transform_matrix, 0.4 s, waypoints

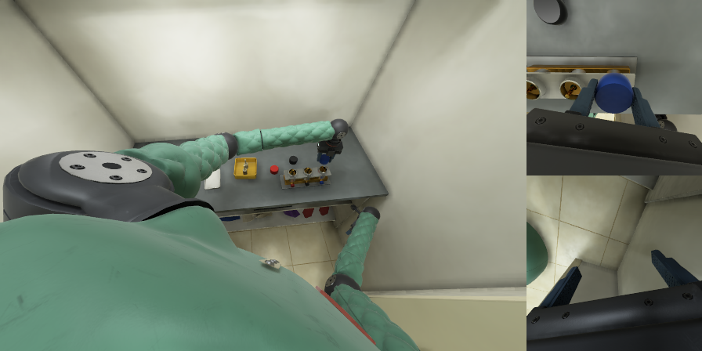R 732 -233 577, 0 0 -100, 95 -30 0, 110. L 804 107 943, 0 0 -100, 47 -88 0, 51. Base. Head 34 55. Camera 125 42 1677, 46 32 -83, 56 -83 0
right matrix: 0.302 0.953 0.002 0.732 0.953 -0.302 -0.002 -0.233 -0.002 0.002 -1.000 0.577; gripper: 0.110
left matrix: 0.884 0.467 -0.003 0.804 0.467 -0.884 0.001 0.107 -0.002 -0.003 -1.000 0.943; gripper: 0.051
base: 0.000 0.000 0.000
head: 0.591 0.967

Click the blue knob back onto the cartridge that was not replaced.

right matrix: 0.302 0.953 0.002 0.732 0.953 -0.302 -0.003 -0.233 -0.002 0.002 -1.000 0.577
left matrix: 0.744 0.668 -0.004 0.782 0.668 -0.744 0.002 0.089 -0.002 -0.004 -1.000 0.935; gripper: 0.041
